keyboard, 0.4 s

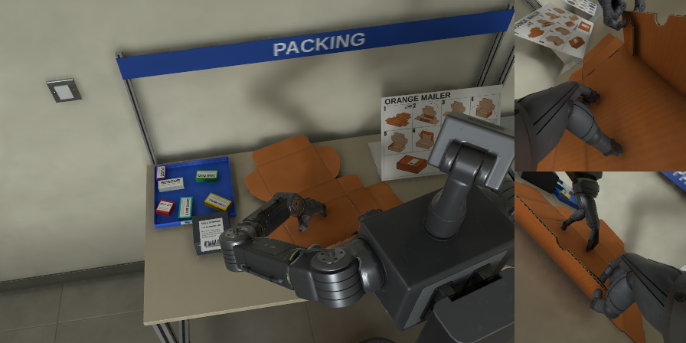R 284 1277 829, -12 98 18, -55 -21 80, 3, tips 14 26 90, 16 47 90, 6 38 53, -9 35 48, -19 35 43. L 120 1314 892, 2 100 3, -82 3 -57, 81, tips 12 9 103, 18 -89 104, 4 -89 105, -11 -90 102, -24 -88 86. Base. Camera 1327, -4 76 65, 100 5 0

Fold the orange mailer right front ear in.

R> d3 r26 w1 z7 thumb -1 -6 -1 index -1 7 0 middle 0 -1 2 ring 0 0 2 L> a1 x10
